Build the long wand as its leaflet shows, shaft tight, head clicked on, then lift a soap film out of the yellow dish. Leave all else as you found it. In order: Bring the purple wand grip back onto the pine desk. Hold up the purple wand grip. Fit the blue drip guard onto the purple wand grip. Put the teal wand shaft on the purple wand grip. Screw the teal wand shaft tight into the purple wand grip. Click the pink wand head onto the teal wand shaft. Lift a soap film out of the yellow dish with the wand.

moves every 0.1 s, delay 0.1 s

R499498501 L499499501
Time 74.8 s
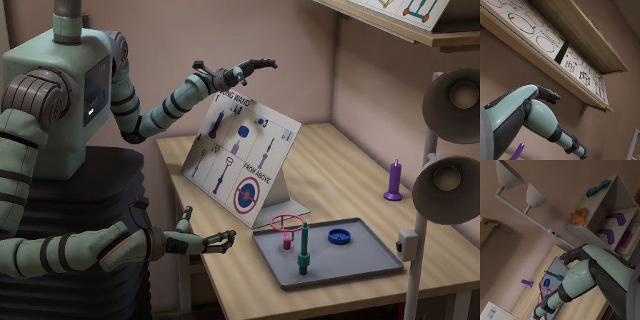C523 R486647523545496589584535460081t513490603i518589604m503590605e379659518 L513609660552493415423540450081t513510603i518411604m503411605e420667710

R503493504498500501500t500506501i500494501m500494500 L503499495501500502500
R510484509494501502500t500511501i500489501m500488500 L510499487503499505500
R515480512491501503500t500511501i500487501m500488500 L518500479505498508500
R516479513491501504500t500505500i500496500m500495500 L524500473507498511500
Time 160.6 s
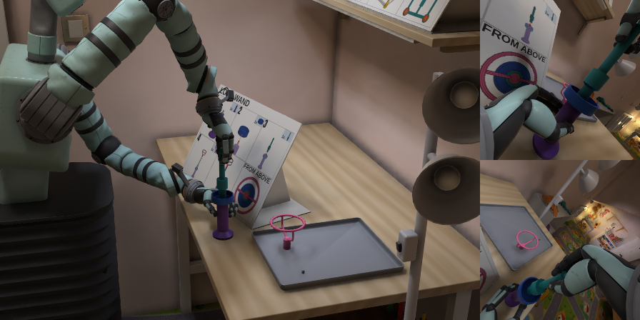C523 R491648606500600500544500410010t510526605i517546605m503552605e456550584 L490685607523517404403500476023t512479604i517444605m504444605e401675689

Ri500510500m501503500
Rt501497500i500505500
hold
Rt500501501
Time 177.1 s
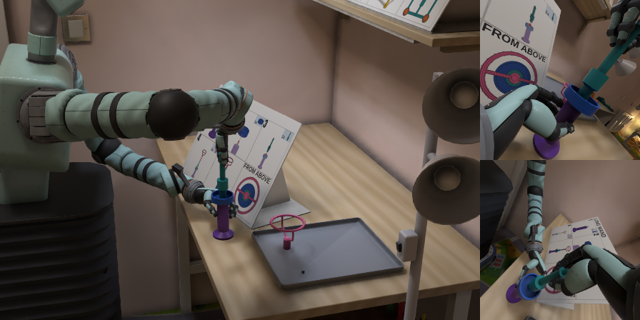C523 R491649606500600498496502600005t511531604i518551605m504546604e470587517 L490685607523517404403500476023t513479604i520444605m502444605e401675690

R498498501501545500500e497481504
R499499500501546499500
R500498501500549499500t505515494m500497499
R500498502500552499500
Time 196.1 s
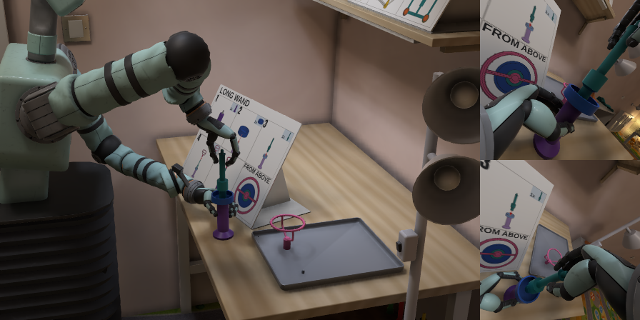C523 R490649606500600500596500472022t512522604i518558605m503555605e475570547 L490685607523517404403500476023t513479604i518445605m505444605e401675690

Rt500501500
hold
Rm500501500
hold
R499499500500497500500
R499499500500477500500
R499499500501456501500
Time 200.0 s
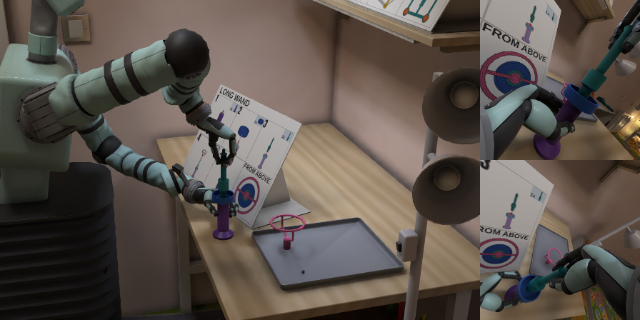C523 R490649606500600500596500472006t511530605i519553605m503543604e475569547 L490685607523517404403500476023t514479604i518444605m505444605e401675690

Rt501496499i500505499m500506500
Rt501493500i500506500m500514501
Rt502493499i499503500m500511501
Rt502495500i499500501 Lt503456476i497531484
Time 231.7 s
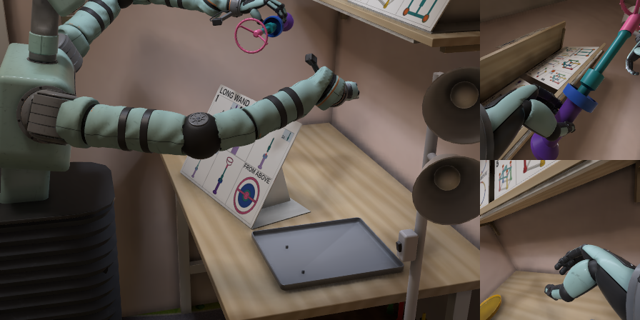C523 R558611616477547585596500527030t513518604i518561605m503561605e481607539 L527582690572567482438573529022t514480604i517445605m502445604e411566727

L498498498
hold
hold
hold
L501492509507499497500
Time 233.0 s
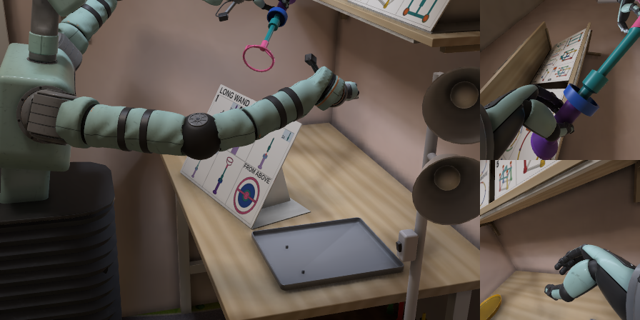C523 R557611616477547585596500527030t513518604i518561605m503561605e480607539 L531574706581556518444564553022t512479604i519446605m504444605e410560725

L500492518518496495500i497530484m499517493
L500493517518497495500
L500495517517497495500
L500496516517497495500
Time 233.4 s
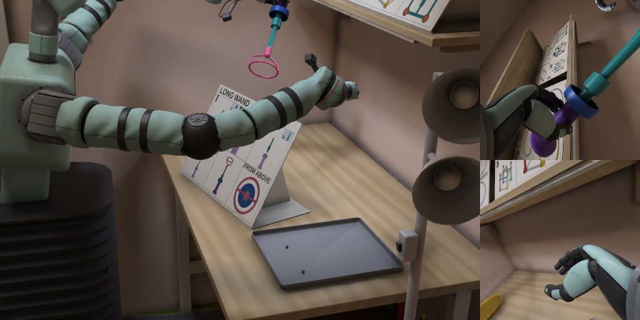C523 R557611616477547585596500527030t513518604i518561605m503561605e480607539 L532571715584542535446551567022t510479604i519446605m503444605e409561725

L499497516517497495500
L499497515517497495500t510456476
L499498515518497495500
L498499515518498495500
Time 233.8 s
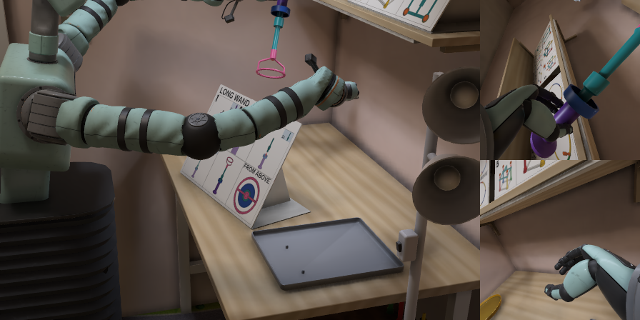C523 R557611616477547585596500527030t513518604i518561605m503561605e480607539 L532569723584524548446536576022t510479604i519446605m502444605e409565728

L498499515518498495500
L498500516517498495500
L498502517517498495500
L497504519518498495500
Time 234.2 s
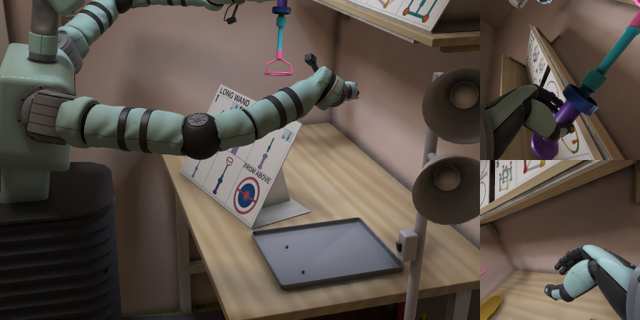C523 R557611616477547585596500527030t513518604i518561605m503561605e480607539 L532569731584503555446519582022t513480604i519446605m502445605e409572731

L496506521517499495500
L495508524512499497500
L493512526507499498500
L491518527503500499500
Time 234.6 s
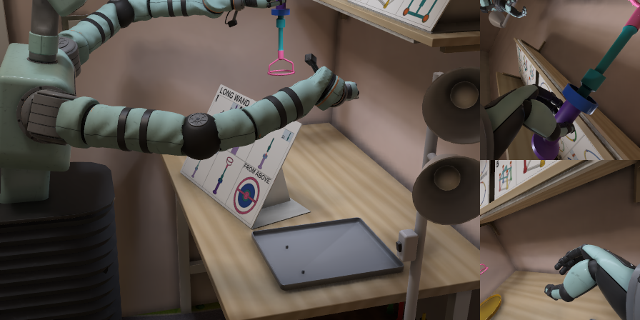C523 R557611616477547585596500527030t513518604i518561605m503561605e480607539 L531572741582485555444502583022t513480604i519446605m502445605e409583736

L488525529
L485532528
L484538526e495554503
L483541521e493553500
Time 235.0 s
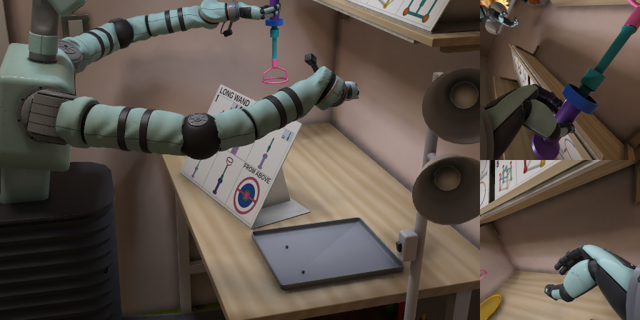C523 R557611616477547585596500527030t513518604i518561605m503561605e480607539 L527585754582484555445500583022t514480604i519446605m502445605e406602740

L482544517e490549497
L482545512e490545495
L483546508e491543492
L484546505e491542489
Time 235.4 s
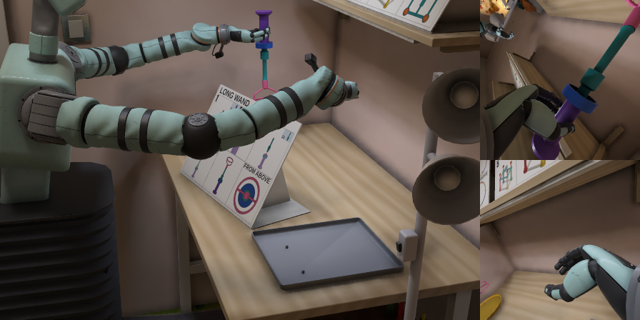C523 R557611616477547585596500527030t513518604i518561605m503561605e480608539 L519605763582484555444500583022t514480604i519446605m502445605e400623740

L484545502e492539487
L487538500e494532488
L491526499e497522490
L495513499t505455475m502515494e500512494
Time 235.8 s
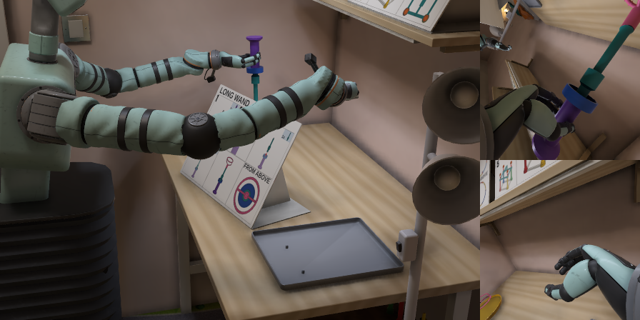C523 R557611616477547585596500527030t513518604i518561605m503561605e480608539 L512625765582483555444500583022t514480604i519446605m502445605e395639736

L498502498e502503497
L499498498
hold
hold
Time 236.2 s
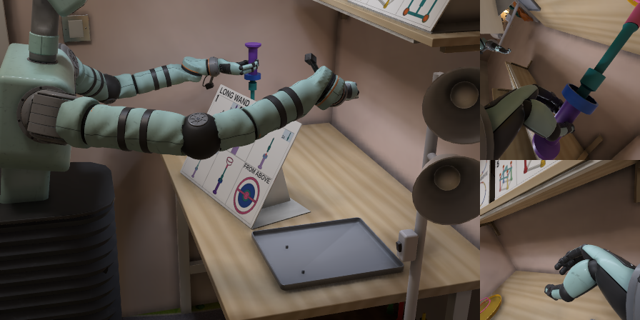C523 R557611616477547585596500527030t513518604i518561605m503561605e480607539 L511629765582483555444500583022t513480604i519446605m504445605e394642734

L499497498501500500500
L500502497502500500500
L501510494503500501500
L502514491503500501500
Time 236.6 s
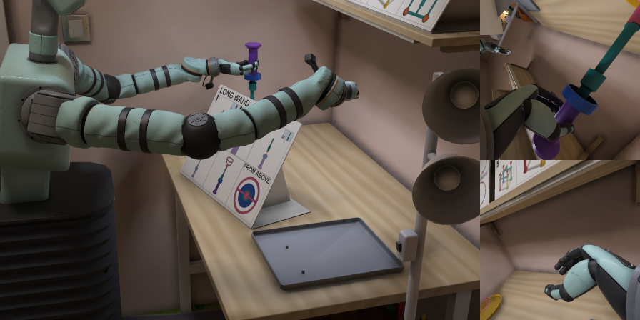C523 R557611616477547585596500527030t513518604i518561605m503561605e480608539 L511630765582483555444499583022t513480604i519446605m504445605e394642734

L502515491503500501500
L501513493503500501500
L500509496502500501500
L499507498
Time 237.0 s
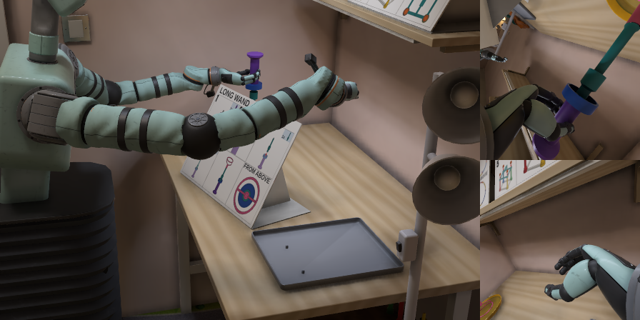C523 R557611616477547585596500527030t513518604i518561605m503561605e480608539 L513637762582482554444494583022t513480604i519446605m504445605e395646732

L499506499
L499504499
L499501499
hold
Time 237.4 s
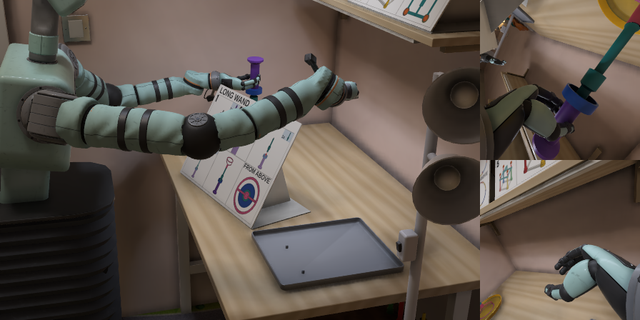C523 R557611616477547585596500527030t513518604i518561605m503561605e480608539 L513641761582482554444494583022t513480604i519446605m504445605e395648730

hold
L499494498
L499489498
L499486499
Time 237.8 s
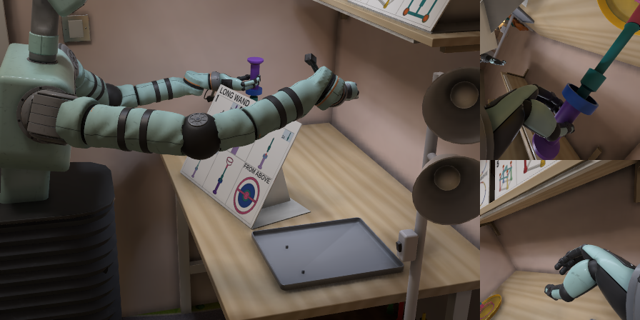C523 R557611616477547585596500527030t513518604i518561605m503561605e480608539 L513641761582482554444494583022t513480604i519446605m504445605e395648730

L499485500
L499482499
L499476498
L499474500498500500500
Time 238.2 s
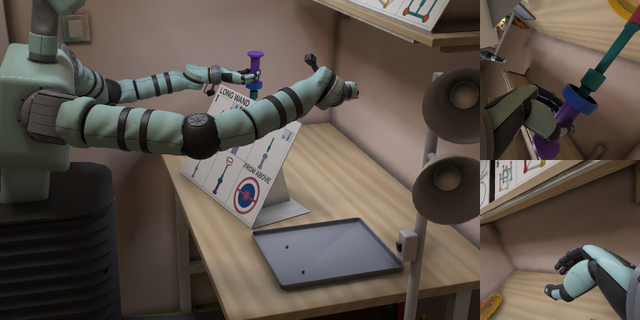C523 R557611616477547585596500527030t513518604i518561605m503561605e480608539 L513635761582482554444494583022t513480604i519446605m504445605e394644733

L501477501494499500500
L501484501494499500500i497530484m500516492
L500492499
hold
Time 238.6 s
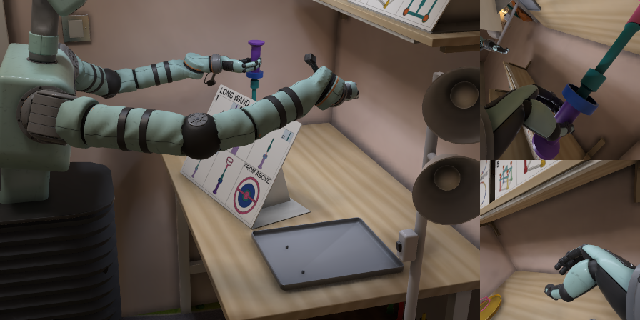C523 R557611616477547585596500527030t513518604i518561605m503561605e480608539 L513626762582485556443499582022t513480604i519446605m504445605e394637737

L499498499
hold
hold
L501494500493499500500
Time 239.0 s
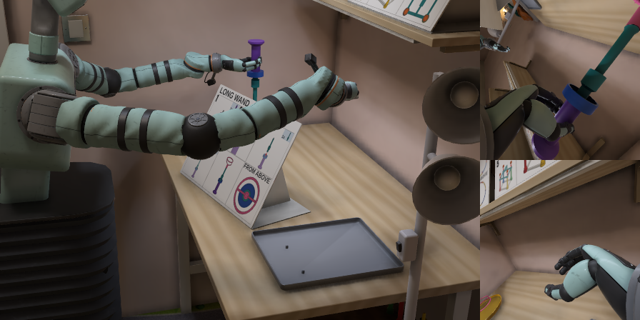C523 R557611616477547585596500527030t513518604i518561605m503561605e480608539 L514626762582486556444499583022t513480604i519446605m504445605e394637737

L503491501485498501500
L504490500483498501500
L504491500482498500500
L504493501482498500500
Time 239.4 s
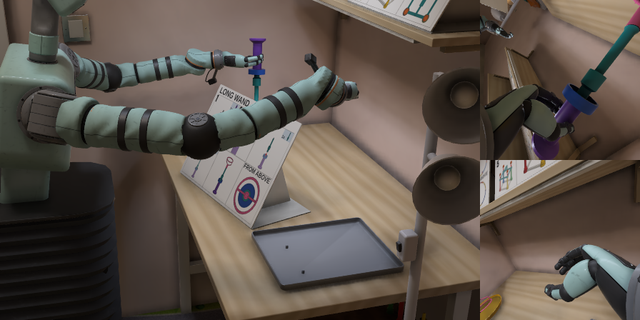C523 R557611616477547585596500527030t513518604i518561605m503561605e480608539 L515624763580497559442513580022t513480604i519446605m504445605e395633738

L505494501482498500500
L505494500482498500500
L505495500482498501500
L505496500482498501500
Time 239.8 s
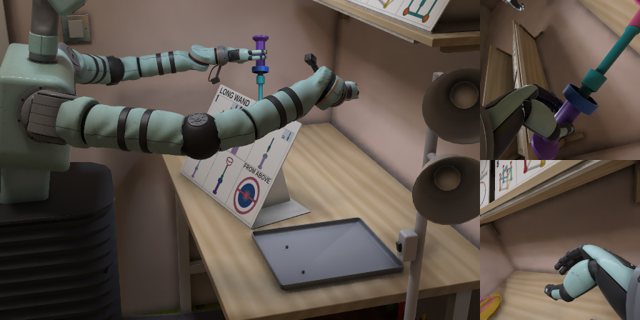C523 R557611616477547585596500527030t513518604i518561605m503561605e480608539 L518623764579514560439535571022t513480604i519446605m504445605e397628740

L505497500482498500500
L505498500482498499500
L505499500482499500500
L505500499481499500500
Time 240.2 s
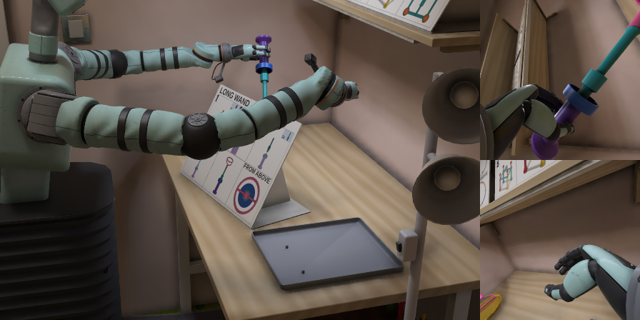C523 R557611616477547585596500527030t513518604i518561605m503561605e480608539 L521623764577530556437553557022t513480604i519446605m504445605e400623740

L505500499481498499500
L506501498482498499500
L505503498482499500500
L505504498482499500500
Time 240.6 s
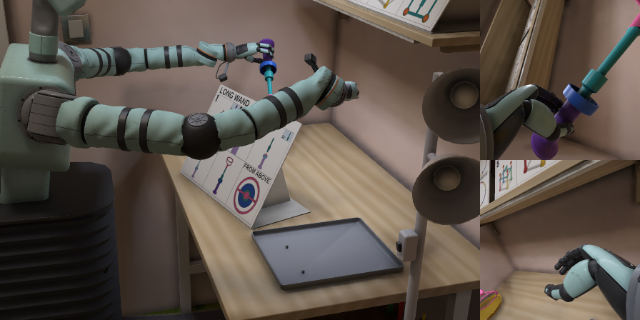C523 R557611616477547585596500527030t513518604i518561605m503561605e480608539 L524625764576545547437568538022t512480604i519446605m504445605e403621739

L504504498482499499500
L504504497482499499500
L504506497482498499500
L504506496482499499500
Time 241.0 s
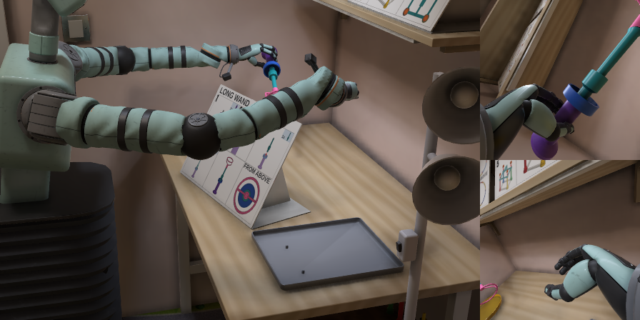C523 R557611616477547585596500527030t513518604i518561605m503561605e480608539 L527629763576556533437576516022t512480604i519446605m504445605e406620738

L503508495482499499500
L502509495482499499500t508455475
L502509495482499499500
L502510494482499499500
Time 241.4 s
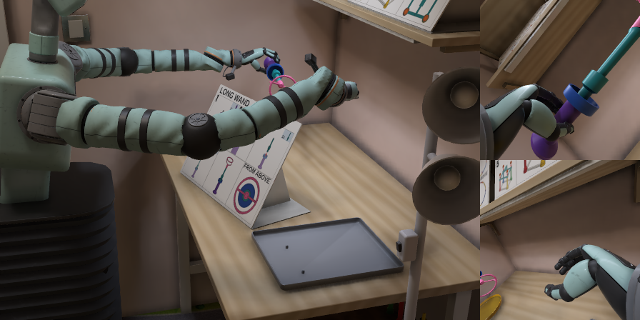C523 R557611616477547585596500527030t513518604i518561605m503561605e480608539 L529633761576562518438578493022t512480604i519446605m504445605e409621737

L501511492482500498500
L500512492482500498500
L499514491482500499500
L498515490482500499500
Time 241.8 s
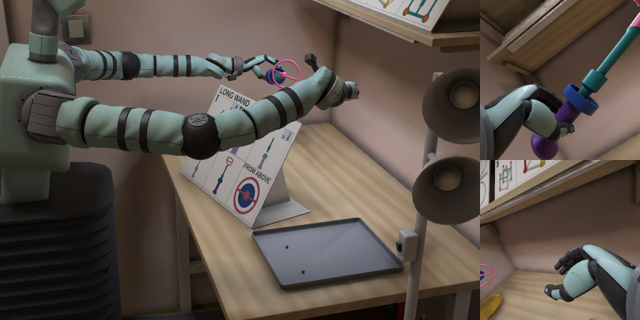C523 R557611616477547585596500527030t513518604i518561605m503561605e480608539 L530639758577563500439574471022t513480604i519446605m504445605e410624736

L498515489481500498500
L497516488481501498500
L495517487482501499500
L494519486482502499500
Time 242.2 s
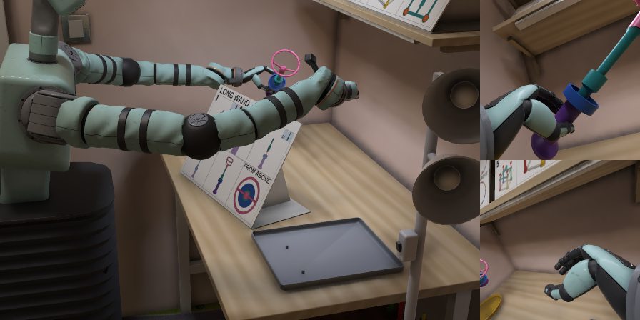C523 R557611616477547585596500527030t513518604i518561605m503561605e480608539 L530647753579559482441564451022t513480604i519446605m504445605e410629734

L493519485482502498500
L491520484482502499500
L491522482482503499500
L490522482482503499500
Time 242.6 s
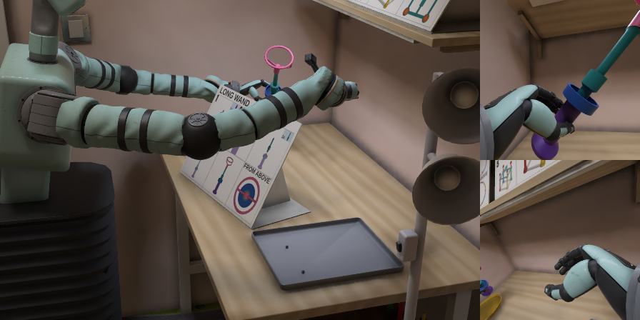C523 R557611616477547585596500527030t513518604i518561605m503561605e480608539 L527656747579550464440549437022t513480604i519446605m504445605e407635733

L488522481482504500500
L487523481482505500500
L487522482482505501500
L487521483483505502500
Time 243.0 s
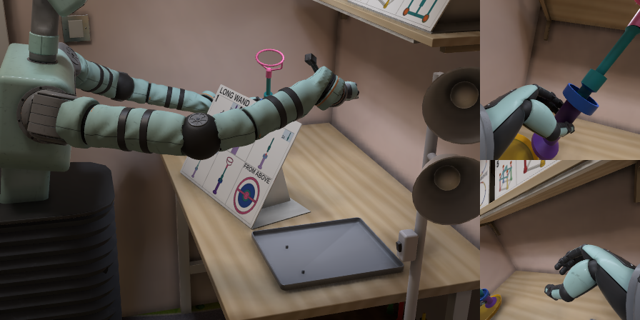C523 R557611616477547585596500527030t513518604i518561605m503561605e480608539 L522667738576537447436530429022t513480604i519446605m504445605e405640732

L488520485483505502500e502505497
L491518488484505502500
L494516492486505503500
L497515496490503502500
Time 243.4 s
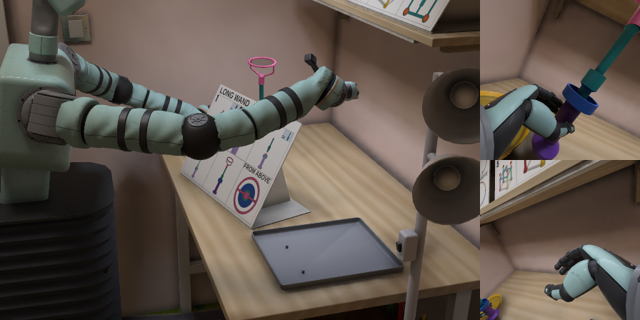C523 R557611616477547585596500527030t513518604i518561605m503561605e480608539 L518677731571523433430510429022t513480604i519446605m504445605e404641731

L499516497495501501500
L500512497499501501500
L499507499
L499503499
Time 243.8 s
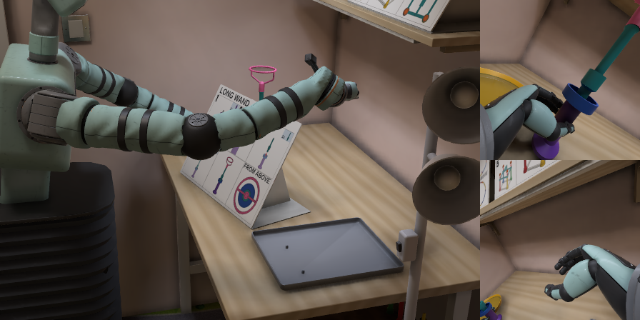C523 R557611616477547585596500527030t513518604i518561605m503561605e480608539 L517684730568518429428501431022t513480604i519446605m504445605e409643728

L499499499
hold
hold
hold
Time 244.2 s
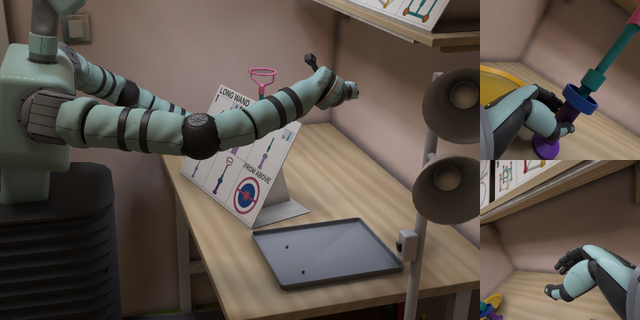C523 R557611616477547585596500527030t513518604i518561605m503561605e480608539 L517685730568518429428501431022t513480604i519446605m504445605e409643727

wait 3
Lt504474491i498516494m500508497
Lt501500500i500501500m500501500
Lt500501500i500499500m500499500
Lt500501500i501499500m500499500
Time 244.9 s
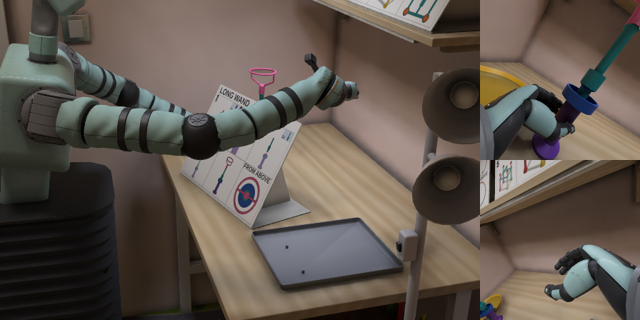C523 R557611616477547585596500527030t513518604i518561605m503561605e480608539 L517685730568518429428501431024t513481605i518445605m504444605e409643727

Lt500500499i500498500m500498500
Lt500501500i500497500m500497500
Lt500507500i500491500m500492500
Lt500511500i500487500m500487500
